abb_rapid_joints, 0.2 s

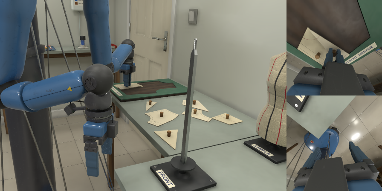R joints 8 -27 137 0 -110 -8, 260 -240 73, 0 0 -100, 0 -100 0, 94. L joints 84 3 105 0 -108 -103, 122 584 43, 0 0 -100, -34 -94 0, 14. Torso joints 658. Base. Camera 470 -786 456, -17 93 -32, 98 19 3
T_ROB_R: MoveAbsJ [7.8,-26.6,136.9,0.0,-110.2,-7.8], vmax, fine, tool0;
T_ROB_R: g_MoveTo 94.0;
T_ROB_L: MoveAbsJ [83.6,3.2,105.0,0.0,-108.1,-103.2], vmax, fine, tool0;
T_ROB_L: g_MoveTo 13.7;
Set_torso [658.1];
Set_base [0.0,0.0,0.0];

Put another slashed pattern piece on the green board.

T_ROB_L: MoveAbsJ [83.6,2.9,104.3,0.0,-107.1,-103.2], vmax, fine, tool0;
T_ROB_L: g_MoveTo 0.0;
Set_base [0.0,-0.1,0.0];
